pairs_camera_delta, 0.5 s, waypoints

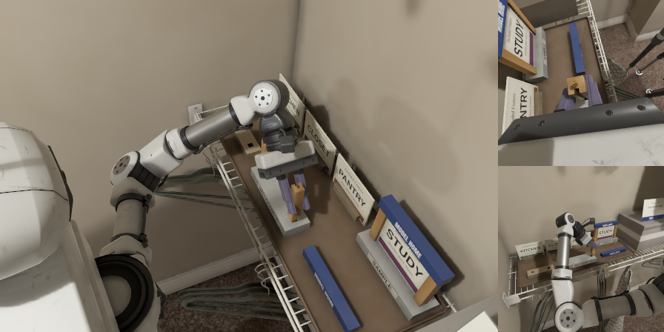R 99 80 836, 26 96 11, -93 29 -25, 20. Base. Camera 1833, 0 -65 -76

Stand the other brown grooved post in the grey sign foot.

position x=+3 y=+1 z=+10 rotation rx=+0.1 ry=+0.0 rz=+0.0 grip=-19 | base forward=+0 left=+0 turn_left=+0.0
